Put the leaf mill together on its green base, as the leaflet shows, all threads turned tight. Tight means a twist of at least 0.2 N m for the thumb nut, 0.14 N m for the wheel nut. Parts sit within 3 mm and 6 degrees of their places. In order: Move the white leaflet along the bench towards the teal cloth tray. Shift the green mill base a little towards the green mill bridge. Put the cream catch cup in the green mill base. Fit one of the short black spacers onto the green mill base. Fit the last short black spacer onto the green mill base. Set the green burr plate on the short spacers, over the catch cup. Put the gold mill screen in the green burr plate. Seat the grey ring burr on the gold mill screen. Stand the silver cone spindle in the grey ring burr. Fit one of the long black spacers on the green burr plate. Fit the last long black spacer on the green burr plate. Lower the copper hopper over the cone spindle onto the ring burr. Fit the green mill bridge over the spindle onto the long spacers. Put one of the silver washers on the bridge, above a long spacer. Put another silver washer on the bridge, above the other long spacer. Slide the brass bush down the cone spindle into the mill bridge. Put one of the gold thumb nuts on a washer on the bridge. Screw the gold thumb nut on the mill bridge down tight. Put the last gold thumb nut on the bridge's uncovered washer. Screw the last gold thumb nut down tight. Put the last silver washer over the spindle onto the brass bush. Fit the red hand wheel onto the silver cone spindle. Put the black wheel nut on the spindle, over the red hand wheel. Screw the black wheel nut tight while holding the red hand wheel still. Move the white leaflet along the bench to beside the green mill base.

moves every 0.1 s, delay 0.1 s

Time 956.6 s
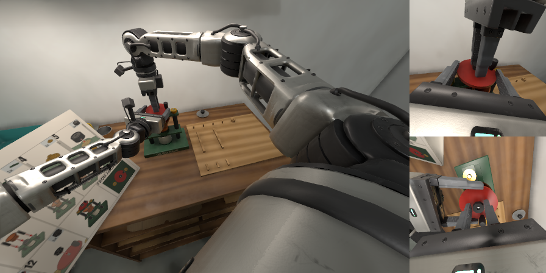C544 R452575369500600501469499595028e519521343 L453575370510514599599507489081e417550253 E456544

R500502501500449500500
R500502502500449500500
R499501502500449500500
R499501501500449500500e500498500
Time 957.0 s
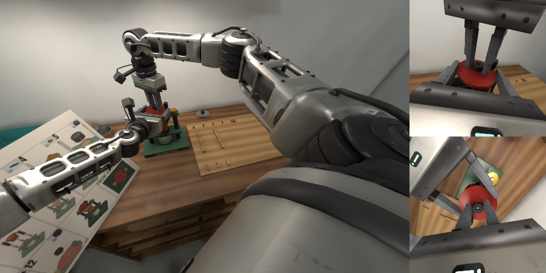C544 R452575369500600500411500545028e520522343 L453575370510514599599507489081e417550253 E456544

R499502501500448500500
R499501502500448500500
R499501501500448499500
R500502501500452499500
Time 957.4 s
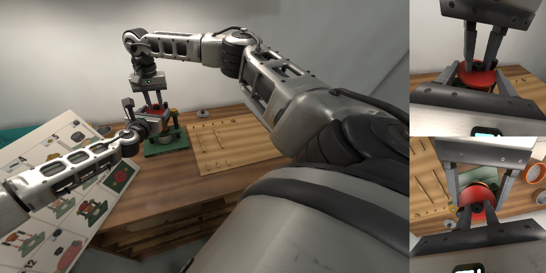C544 R452575369499600500405499468028e520522343 L453575370510514599599507489081e417550253 E456544

R500502501500471500500
R499501502499490500500
hold
R499502501500500500472
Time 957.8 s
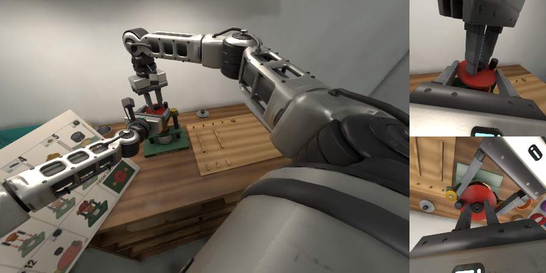C544 R452575369500600500429500429028e520523343 L453575370510514599599507489081e417550253 E456544

hold
hold
hold
hold
hold
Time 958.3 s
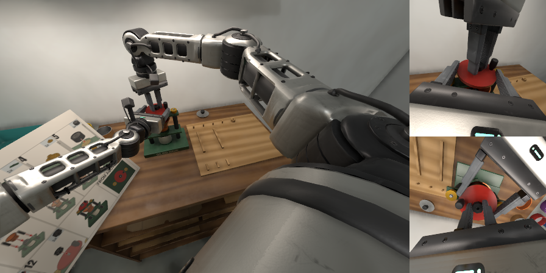C544 R452575369500600501429500429022e520523343 L453575370510514599599507489081e417550253 E456544

R499501501499523500500
R499501501499546500500
R499501501499554500500
R499501501499555500500
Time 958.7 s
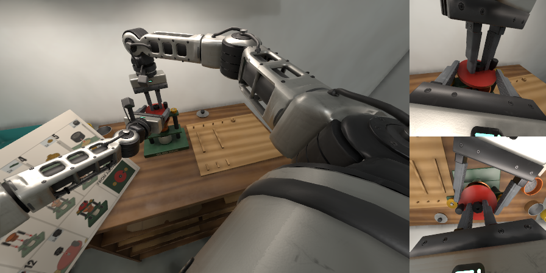C544 R452575369500600501403500477022e520523343 L453575370510514599599507489081e417550253 E456544

R499501501499555500500e500496499
R499501501499554500500
R499501501499554500500
R500501501499555500500
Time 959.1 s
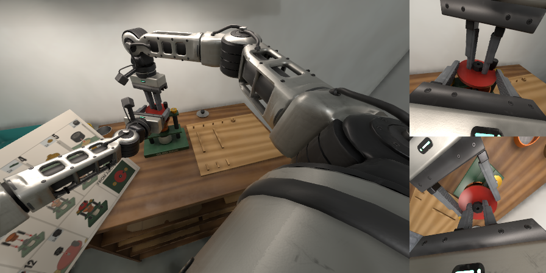C544 R452575369500600501417500556022e519522343 L453575370510514599599507489081e417550253 E456544

R500501501499555500500
R500502501499555500500
R499502501499555500500
R499502501499555500500
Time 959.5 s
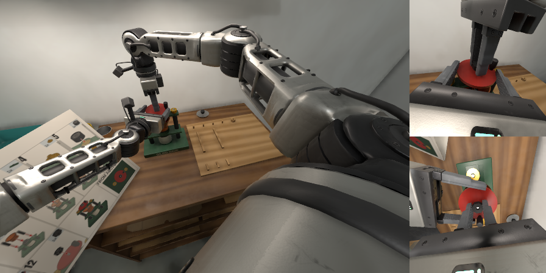C544 R452575369500600501475499597022e519521343 L453575370510514598599507489081e417550253 E456544

R499502500499555500500e500495499
R499502500499555500500
R499502500499555500500
R499502501499555500500
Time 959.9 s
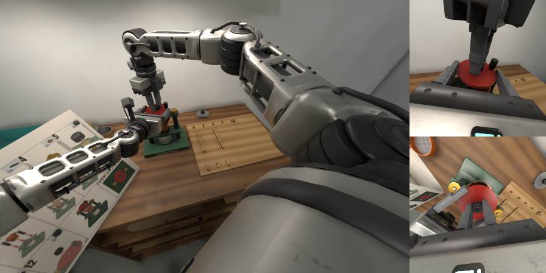C544 R452575369500600501554499584022e519520343 L453575370510514598599506489081e417550253 E456544

R499502501499555500500
R499502501499556500500
R499502501499556500500
R499502501499555500500
